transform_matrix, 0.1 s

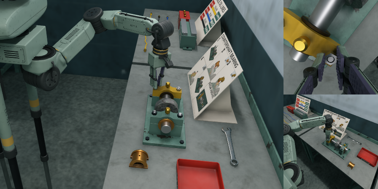R 699 105 991, 0 1 -100, -82 -57 0, 18. Base. Camera 683 -1016 1651, -3 84 -55, 99 8 6
matrix: 0.573 -0.819 -0.003 0.699 -0.819 -0.573 0.006 0.105 -0.007 -0.001 -1.000 0.991; gripper: 0.018
base: 0.000 0.000 0.000

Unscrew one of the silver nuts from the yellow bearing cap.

matrix: 0.560 -0.828 -0.003 0.699 -0.828 -0.560 0.005 0.105 -0.006 0.000 -1.000 0.991; gripper: 0.010
